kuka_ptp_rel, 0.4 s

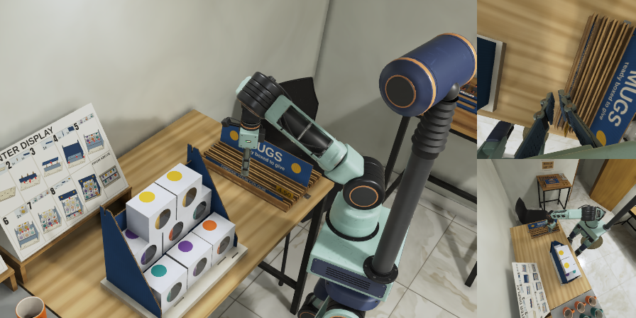R joints -13 54 -56 110 59 52 88, 433 -222 101, -1 1 -100, 32 -95 -1, 13. Torso joints 443. Base. Camera -36 1201 1388, 25 -72 -64, -91 -40 9

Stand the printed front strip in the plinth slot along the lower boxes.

PTP_REL {A1 5.18, A2 7.74, A3 -0.10, A4 -7.46, A5 5.23, A6 2.87, A7 21.98}
